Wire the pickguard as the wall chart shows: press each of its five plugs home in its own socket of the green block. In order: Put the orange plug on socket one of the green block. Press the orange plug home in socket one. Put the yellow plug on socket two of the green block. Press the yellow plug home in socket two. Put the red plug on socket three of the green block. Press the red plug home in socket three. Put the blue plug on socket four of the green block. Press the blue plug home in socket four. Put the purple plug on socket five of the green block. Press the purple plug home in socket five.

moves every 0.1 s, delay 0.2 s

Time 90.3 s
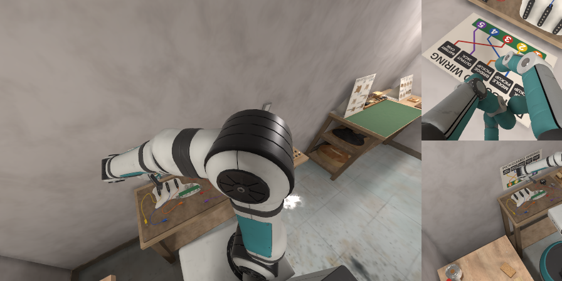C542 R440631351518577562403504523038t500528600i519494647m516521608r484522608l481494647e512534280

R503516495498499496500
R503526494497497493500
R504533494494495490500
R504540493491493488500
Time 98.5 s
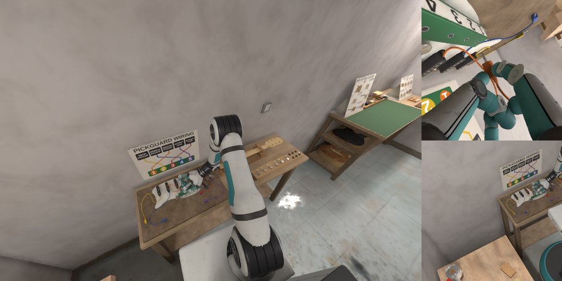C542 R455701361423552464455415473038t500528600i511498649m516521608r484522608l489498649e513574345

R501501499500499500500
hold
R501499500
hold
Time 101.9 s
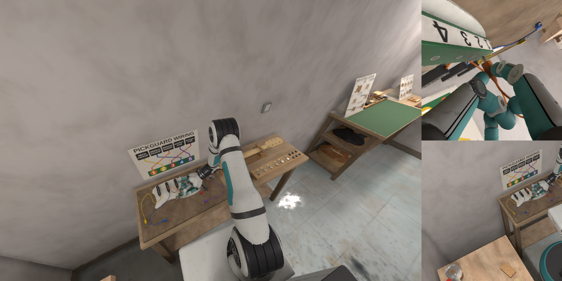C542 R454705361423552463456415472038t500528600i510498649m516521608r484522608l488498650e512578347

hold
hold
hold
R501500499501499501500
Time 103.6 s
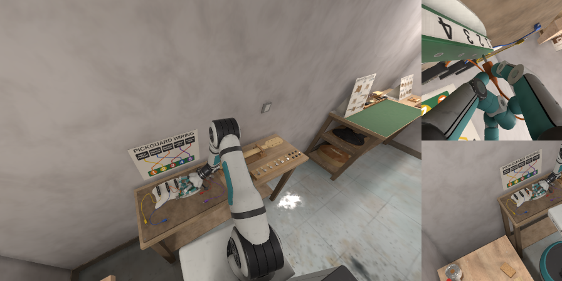C542 R455705361423551462459414469038t500528600i510499648m516521608r484522608l488498649e512579348

R501502499
R501502499
R500503499
R500503499
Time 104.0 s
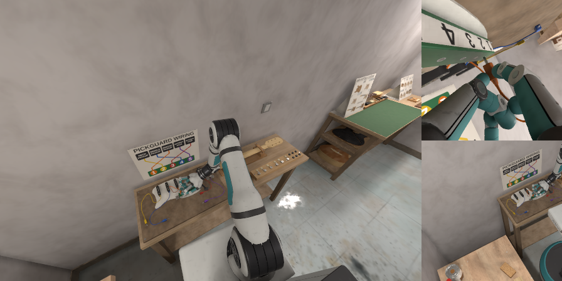C542 R455706361423551462459414469038t500528600i510500648m516521608r484522608l488500649e512579348

hold
R500502499
R500503499
hold
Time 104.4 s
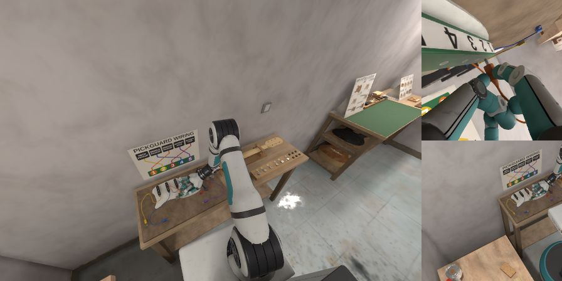C542 R455707361423551462459414469038t500528600i510501648m516521608r484522608l488501649e512580349

hold
hold
hold
Ri507497501l500499500
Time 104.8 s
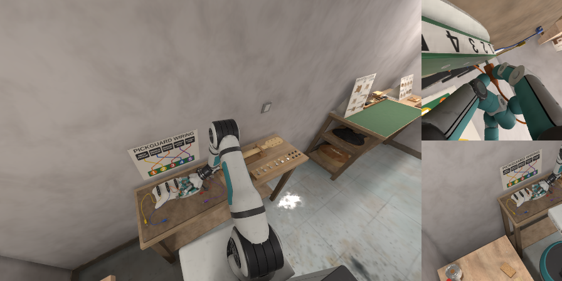C542 R455707361423551462459414469038t500528600i510501648m516521608r484522608l488501649e512581349

hold
Ri507496501
Ri505498500
Ri500501500l500499499
R501499499i497501500
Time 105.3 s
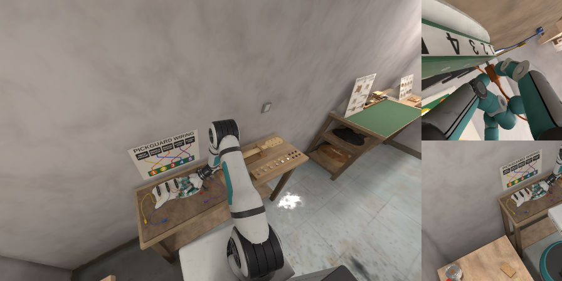C542 R455708361423551462459414469038t500528600i516499648m516521608r484522608l488500649e512581349

Ri497501500l501500499
hold
Ri499501500l503501500
Rl503502500
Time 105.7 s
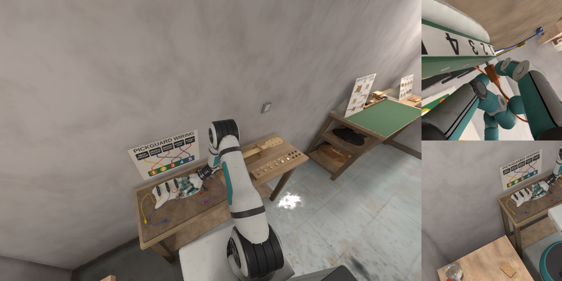C542 R455708361423551462459414469038t500528600i515499648m516521608r484522608l487500649e512581349

Rl504502500
hold
hold
Rl503500498
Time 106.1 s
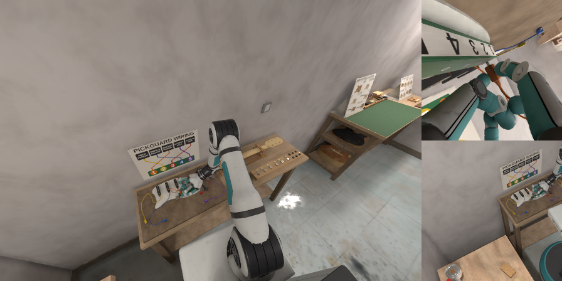C542 R455708361423551462459414469038t500528600i514500649m516521608r484522608l488501650e512581349

R501499499500500499500l497498500
R499496498501501496500l495497501
R497492497501502492500l495497501
R497491497502503488500t500500499i500499499l498498500
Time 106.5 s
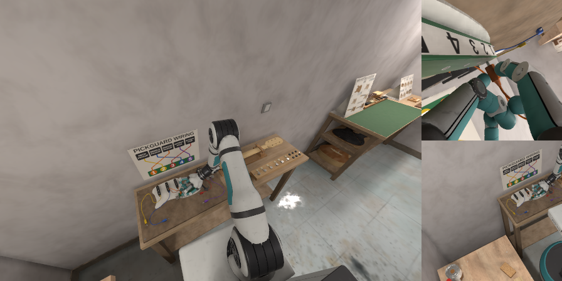C542 R455708361423552463457415469038t500528600i514500649m516521608r484522608l488500649e512580349

R497492498502503487500i501497499l497497500
R497492499501503489500t500500499i502496500l497497500
R498492499501502492500i501497499l497497500
R499495498501501496500t500500501i501498499
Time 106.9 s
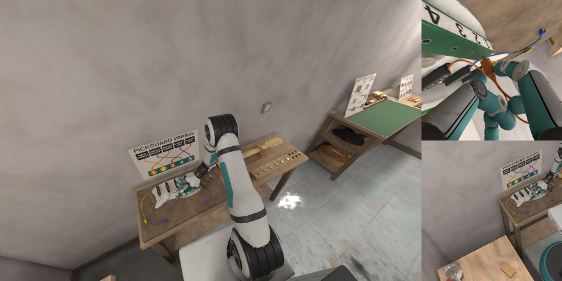C542 R453705360432566467442424469038t500528599i514498648m516521608r484522608l484497650e509571343

Rl500499499
R501499500
Ri500499500l501500498
Ri495501500l508502498
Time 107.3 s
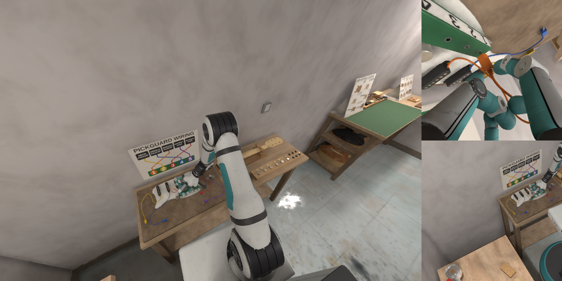C542 R453703360435570469437428470038t500528600i515496647m516521608r484522608l482495649e507567339

Rl505501500
Rt500500499i495501500l505501500
Ri495501499l506502498
Rt500500499i496501500
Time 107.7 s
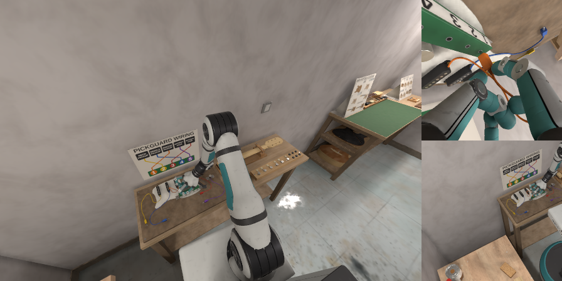C542 R453703360435569469438428470038t500528600i512496647m516521608r484522608l487496648e507567339

hold
Rt500500501i497501499l503501499
Ri495501498l505501498
Ri494501497l506501498
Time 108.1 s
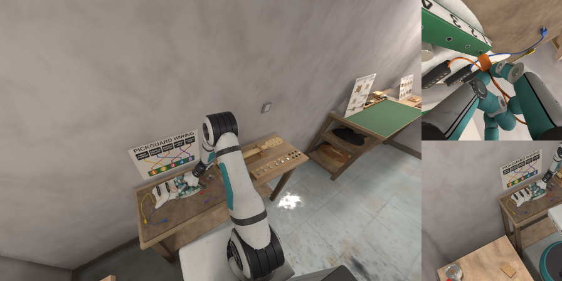C542 R453703360435569469438428470038t500528599i509497647m516521608r484522608l491497647e507567339

Ri493501497l507501497
Ri492501496l508501496
Ri491501495
hold
hold
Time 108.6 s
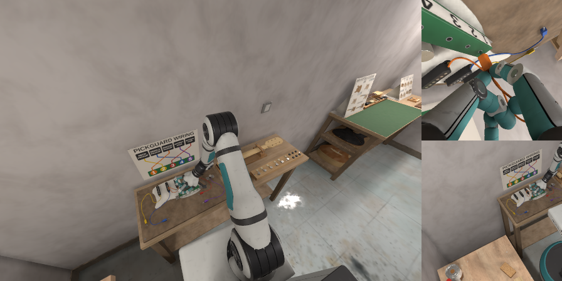C542 R453703360435569469438428470038t500528600i508498647m516521608r484522608l492498647e507567339

R501501499
R502504499
R502505500
R502505500i499497500l501497500
R501505500i499493500l501493500
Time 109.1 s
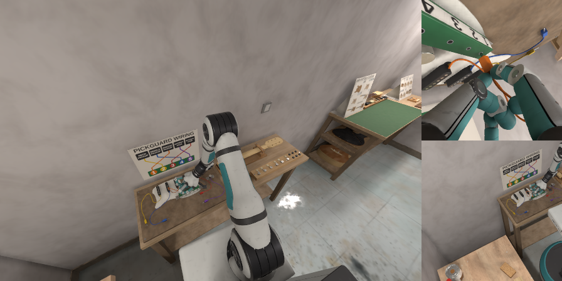C542 R453704360435569469438428470038t500528600i508500647m516521608r484522608l492501647e507568340

R501506499i499491500l501491500
R502506499
R502506499t500500499i499491501l500491500
R501506499500499499500i499491502l500491502
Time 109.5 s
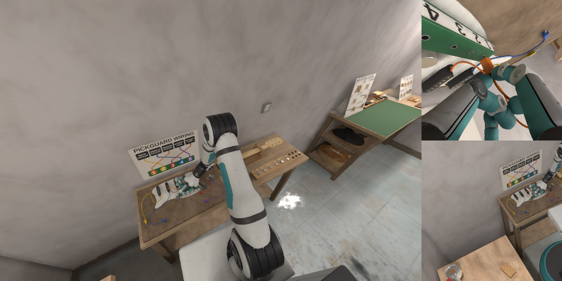C542 R453705361435569469438428470038t500528600i509501646m516521608r484522608l492502646e507569341

hold
R501504499l502497501
R501503499l503494501
R500501499t500500501l504492501
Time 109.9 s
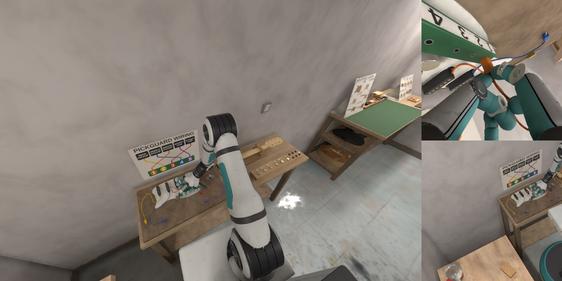C542 R453706361435569468438428469038t500528599i509500646m516521608r484522608l492500646e507570341

R499499498l503492501
R499499497l502491500
R499498497l501491500
hold
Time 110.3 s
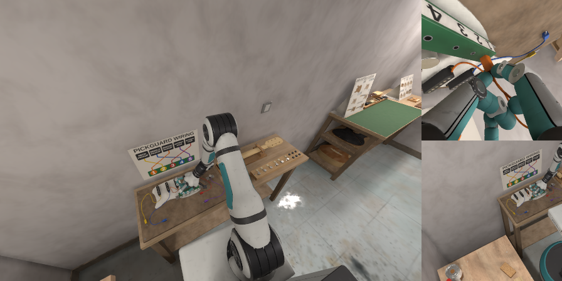C542 R453705361436569468438428469038t500528600i510498648m516521608r484522608l493498647e507569341

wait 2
Rt500500499i505498501l495498501
hold
Ri505499501
Rt500500501i505499500l495498500
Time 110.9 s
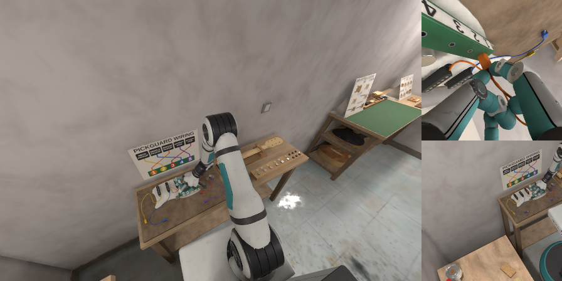C542 R453705360436570468438428469038t500528600i510495648m516521608r484522608l492495647e507569340

Rt500500501i505498500l495498500
Ri504499500l495498500
Ri503500499l496500500
Rt500500499l497501499
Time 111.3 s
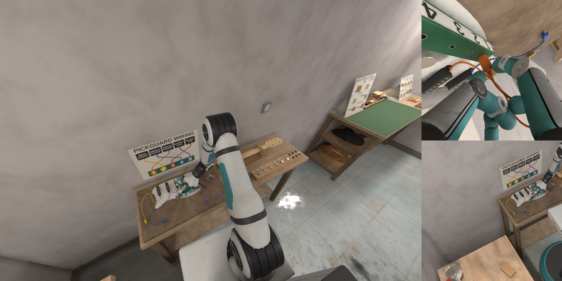C542 R453705360436570468437428469038t500528600i516494648m516521608r484522608l486493648e507569340

hold
Rt500500499
hold
Rt500500501
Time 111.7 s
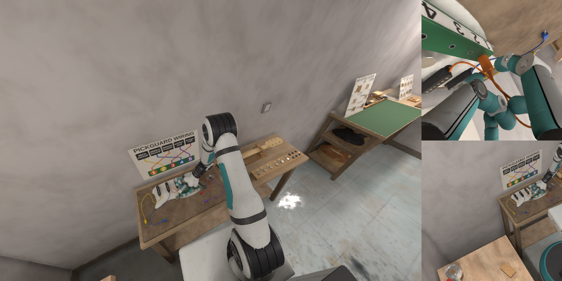C542 R453705360436570468437428469038t500528599i519494647m516521608r484522608l482494647e507569340

R502498500
R507494502501502500500
R514488505501504501500
R521482507500506501500
R524478507499508499500
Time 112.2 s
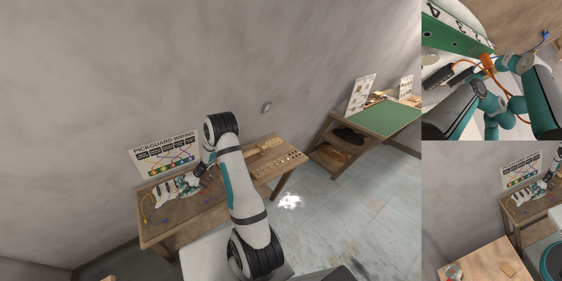C542 R455704361435570470437429470038t500528600i519494647m516521608r484522608l481494647e508568340

R515480497493508496500
R502485487486507494500
R487492483482506491500
R476498484480505488500
